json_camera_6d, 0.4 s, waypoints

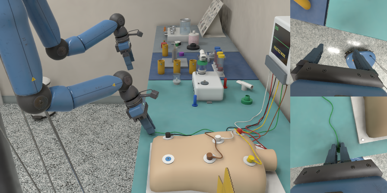R 22 125 1159, 47 81 35, -9 44 -89, 15. L -74 -170 1534, 27 84 47, -2 49 -87, 94. Base. Camera 633, -3 -90 -43
{"right": {"position": [0.022, 0.125, 1.159], "rotation": [0.878, -0.388, -0.281, -0.093, 0.437, -0.894], "gripper": 0.015}, "left": {"position": [-0.074, -0.170, 1.534], "rotation": [0.963, -0.223, -0.149, -0.022, 0.489, -0.872], "gripper": 0.094}, "base": [0.000, 0.000, 0.000]}

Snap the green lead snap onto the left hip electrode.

{"right": {"position": [0.022, 0.052, 1.071], "rotation": [0.854, -0.353, -0.382, -0.182, 0.485, -0.856], "gripper": 0.000}, "left": {"position": [-0.074, -0.170, 1.534], "rotation": [0.963, -0.223, -0.149, -0.022, 0.489, -0.872], "gripper": 0.094}, "base": [0.000, 0.000, 0.000]}
